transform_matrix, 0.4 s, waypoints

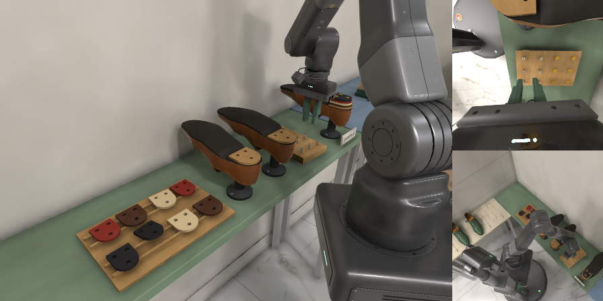R 153 -425 127, 0 0 -100, 78 -62 0, 20. Camera 305 464 519, 10 -86 -50, -99 -12 0
matrix: 0.620 0.785 0.000 0.153 0.785 -0.620 0.000 -0.425 0.000 0.000 -1.000 0.127; gripper: 0.020

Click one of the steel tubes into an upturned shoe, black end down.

matrix: 0.620 0.784 0.000 0.143 0.784 -0.620 0.001 -0.419 0.001 0.000 -1.000 0.043
